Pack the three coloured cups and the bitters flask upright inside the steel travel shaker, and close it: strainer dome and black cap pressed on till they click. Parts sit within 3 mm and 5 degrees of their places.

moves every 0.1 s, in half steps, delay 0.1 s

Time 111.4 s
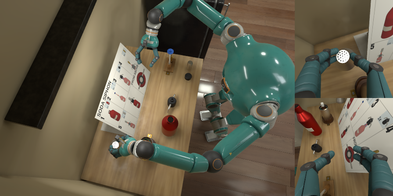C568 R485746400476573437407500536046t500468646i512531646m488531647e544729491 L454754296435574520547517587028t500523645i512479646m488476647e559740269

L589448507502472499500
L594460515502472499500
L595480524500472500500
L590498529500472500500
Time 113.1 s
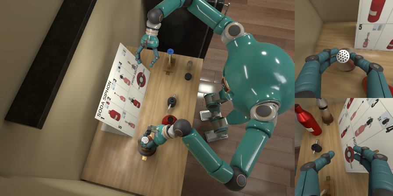C568 R485746400475573437407500536046t500468646i512531646m488531647e544728492 L485756301435576497515517597027t500523646i512480646m488477647e575738255

L501530502
L502526499
L500526500i500500501
L500530500
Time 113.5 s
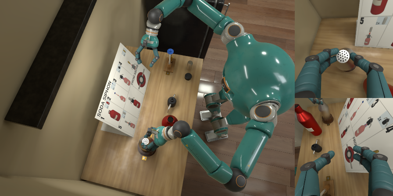C568 R486746400475573437407499536046t500468646i512531646m488531647e544728492 L486761301434575497515517597027t500523645i512479646m488477647e576741254

L500540500
L500544500i500505498m500506498
L499554498i500505498m500506499
L499560498
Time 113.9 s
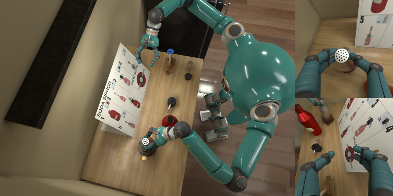C568 R486745400475573437407499536046t500468646i512531646m488531647e544728492 L486763301432573497515517597029t500521644i512476647m488474646e577742254

L500562496
hold
hold
hold
L499540494t500496500m500510499
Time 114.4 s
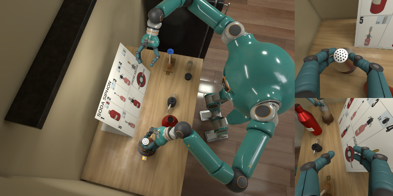C568 R486746401475573437407499536046t500468646i512531646m488531647e544729492 L486764302431573498515517597029t500520644i512475647m488472646e578743253

L499522494t500496499m500509499e495494503
L500510496t500498500i500502500m500503500
L500502496t500500499i500499500m500498500
L499500498t500501499i500497500m500496500
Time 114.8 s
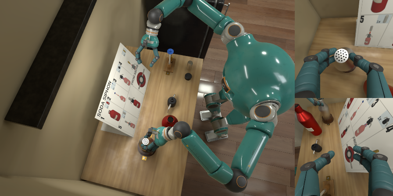C568 R485746400476573437407500536046t500468646i512531646m488531647e544728492 L486763301434575497515517597030t500521644i512475647m488474646e577741254

L501494497499502498500t500503500i500495500m500495500
L506472494499510498500t500504500i500495500m500495500
L512446493502520499500t500515501i500490500m500490500
L525422499502528499500t500517501m500493500
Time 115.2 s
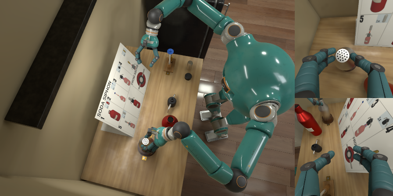C568 R485746400475573437407500536046t500468646i512531646m488531647e544728492 L486759300435576500521517596038t500525644i512471647m488469646e578739253

L536412509501534497500t500511501m500496500
L548418529501536497500
L557440547502534496500
L561466566502532496500t500499500
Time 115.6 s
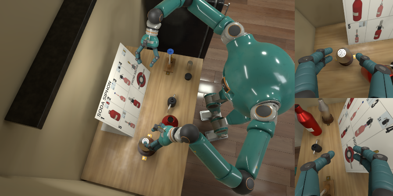C568 R485746400475573437407500536046t500468646i512531646m488531647e544728492 L496741305438577517544516588058t500538645i512464647m488463646e581732252

L561488580501530497500e499490503
L556508588501530497500e493496504
L552522588501528497500
L545530589501528497500
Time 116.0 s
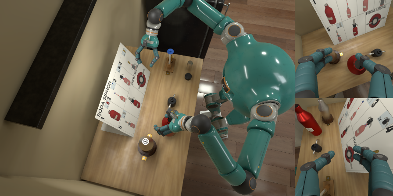C568 R486746400475573437407500536046t500468646i512531646m488531647e544728492 L509740322445578531563515576057t500538645i512463647m488463646e580732253

L542536592501526497500
L539540591502526496500
L537540590502524496500
L534544590501522497500
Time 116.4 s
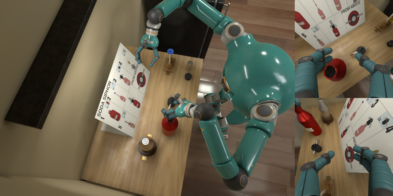C568 R485746400475573437407499536046t500468646i512531646m488531647e544728492 L519748342454579541577513562057t500538645i512463647m488463646e572736258

L534546590502522499500
L532550591502520499500
L530550587501518497500
L530552587501518497500
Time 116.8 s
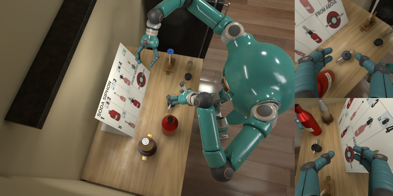C568 R485746400475573437407499536046t500468646i512531646m488531647e544728492 L527758362462579548586511549057t500538645i512463647m488463646e560742268

L532552586501518497500
L534556587499518498500e457526559
L535556584500516500500
L537558580502514499500
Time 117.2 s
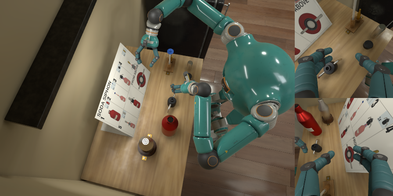C568 R485746400475573437407499536046t500468646i512531646m488531647e544728492 L534770381470580552592510537057t500538645i512463647m488463646e551748282

L542560575501512497500
L546564568501510497500
L547562558501510497500
L537548538500508500500
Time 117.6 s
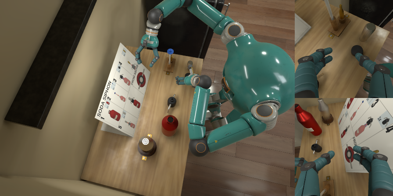C568 R485746400475573437407500536046t500468646i512531646m488531647e544728492 L544784397477580555595508529057t500538645i512463647m488463646e546758295

L523532519500504500500
L514520508
L508512505
hold
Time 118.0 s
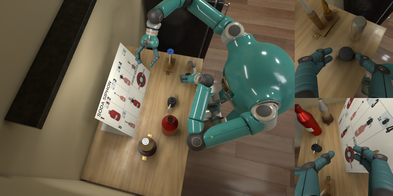C568 R485746400475573437407499536046t500468646i512531646m488531647e544728492 L549790402478580556596508526057t500538645i512463647m488463646e546761298

hold
hold
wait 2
L501500506500502504500t500495500i500505500m500505500
L502502515500502507500
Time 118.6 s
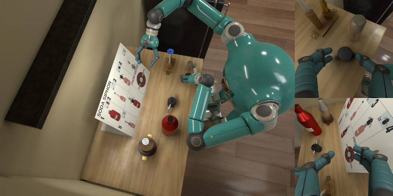C568 R485746400475573437407500536046t500468646i512531646m488531647e544728492 L550790402478580556596509525056t500537645i512464647m488464646e545762299

L502508515501502506500t500495500m500505500
L501514509
L501512502501500502500
hold
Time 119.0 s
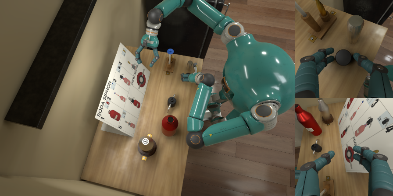C568 R485746400475573437407500536046t500468646i512531646m488531647e544728492 L550792404476579557596512525047t500532645i512468647m488468646e545764301

hold
Lt500496500i500505500m500504500
Lt500495500i500506500m500505500
Lt500495500
Lt500499500i500501500m500501500
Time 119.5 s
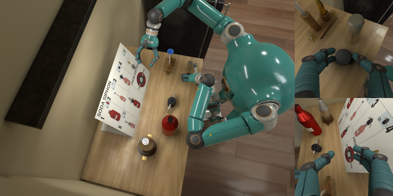C568 R485746400475573437407500536046t500468646i512531646m488531647e544728492 L550792404475579557596512525039t500528646i512473647m488472647e545764301

Lt500497499i500502499m500502499
Lt500494499i500505499m500505499
Lt500491497i500506498m500507498
Lt500492498
Lt500492498i500504499m500509498
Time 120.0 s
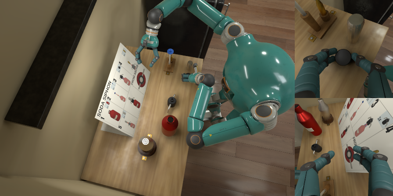C568 R485746400475573437407500536046t500468646i512531646m488531647e544728492 L550792404475579557596512525034t500526645i512477646m488472646e545764301

hold
Lm500510498
L499498498t500494499m500508499
L493480488500494500500t500495499i500501500e497476495
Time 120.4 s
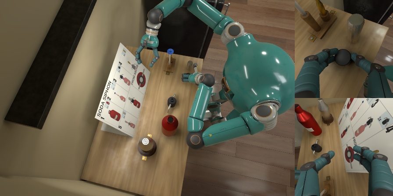C568 R485746400475573437407500536046t500468646i512531646m488531647e544728492 L550792404475579557596512525033t500526645i512479645m488471646e545764300

L483458473500486500500e497464483
L469442458500482500500i500499500e501456471
L458434446500478500500t500496499
L449436440500476500500
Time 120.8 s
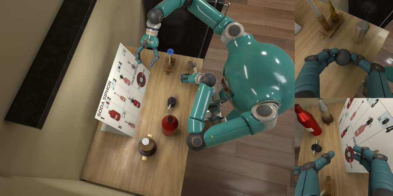C568 R485746400475573437407500536046t500468646i512531646m488531647e544729492 L545783397469579554593512535033t500526645i512479645m488471647e546754294

L445442437500476500500
L442448432500476500500t500497499
L441452431498476501500
L442458428498478501500
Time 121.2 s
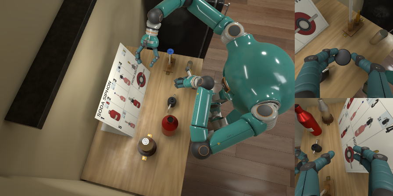C568 R485746400475573437407500536046t500468646i512531646m488531647e544729492 L532770383460579547585512552034t500526645i512479645m488472647e550747283

L443462427500478500500t500496499m500507498
L443464422499478498500
L445466421499478498500
L446468420500478500500e533478459
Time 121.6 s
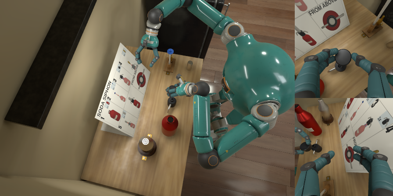C568 R485746400475573437407500536046t500468646i512531646m488531647e544729492 L519762366453579539575512565034t500527645i512479645m488472647e556742273

L450468418499480503500e534478463
L453470416498480501500e534482463
L454474413500478500500e532484468
L456472412500478500500
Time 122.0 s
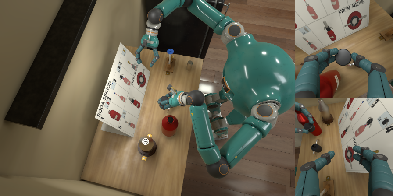C568 R485746400476573437407500536046t500468646i512531646m488531647e544729492 L508755348448579531564512576034t500527645i512479645m488472646e564738265

L459474410500480500500
L461478409498480501500
L461480406498480501500
L466484406500482500500
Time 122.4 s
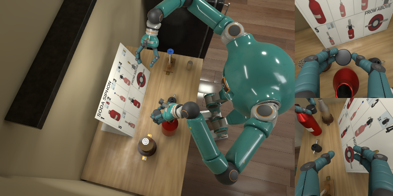C568 R485746400475573437407500536046t500468646i512531646m488531647e544728492 L498750328443579522551513585034t500527645i512479645m488472646e571736259

L469488407500482500500
L468496409498482501500
L469506416498482501500e525498483
Re502498503 L477514439500486500500e519500486
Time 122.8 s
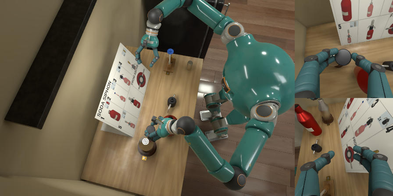C568 R485746400475573437407499536046t500468646i512531646m488531647e544729492 L490748307441579515539513591034t500527645i512478645m488472646e576736255

L486516466500492500500
L492510484
L496514490498498501500
hold
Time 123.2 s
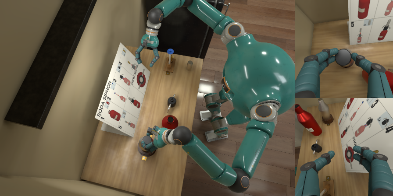C568 R485746400475573437407500536046t500468646i512531646m488531647e544728492 L487751300440579511535513593034t500527645i512478645m488472646e578736254

hold
hold
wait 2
L493512504499500503500
L488522507500500507500
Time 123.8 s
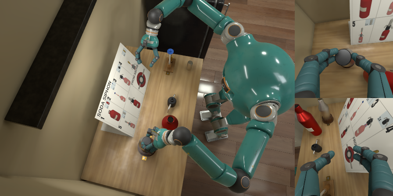C568 R485746400475573437407500536046t500468646i512531646m488531647e544728492 L487751300439579511534513593034t500527645i512478645m488472646e578737254

L491526505
L498524501
L500522500
L500518500t500497499m500505499
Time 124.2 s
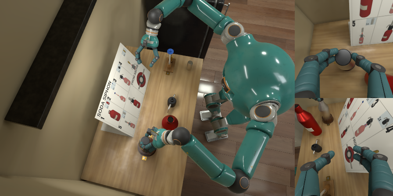C568 R485746400475573437407500536046t500468646i512531646m488531647e544728492 L486757301437577511534514593034t500527645i512478645m488472646e579740253

L500512500t500499500m500502500
Lt500501500i500499500m500499500
Lt500502500i500498500m500498500
Lt500503500i500496500m500497500
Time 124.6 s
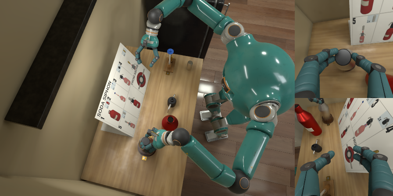C568 R485746400475573437407500536046t500468646i512531646m488531647e544728492 L486759301437577511534514593037t500528645i512478645m488470647e579740253

Lt500503500i500496500m500497500
Li500495500m500498500
Lt500502500i500495501m500500499
Li500495501m500501500
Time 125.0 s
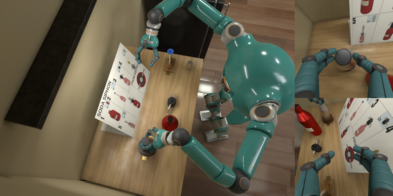C568 R485746400475573437407500536046t500468646i512531646m488531647e544728492 L486759301437577511534514593043t500531645i512473645m488468647e579740253

hold
Lt500501500
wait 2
L500486500
L500474500t500496500i500504500m500504500
